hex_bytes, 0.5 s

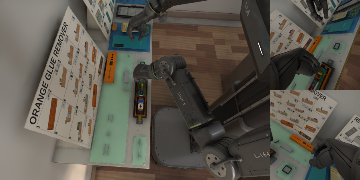R 19 560 531, -2 98 -21, -100 0 6, 15, tips 12 26 104, 20 53 106, 6 54 105, -8 34 55, -18 33 50. L 45 623 366, -1 100 -1, 88 0 -48, 1, tips 13 -32 105, 20 -46 106, 6 -45 106, -8 -35 53, -18 -33 48. Base. Camera 687, 2 89 45, 100 -2 0

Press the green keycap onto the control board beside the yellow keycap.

800800800800800800CE58008008008008008008008008008008008008008008007FA7FE8E880081B7FFFFF800800800800800800800800800800800800800800800800800800
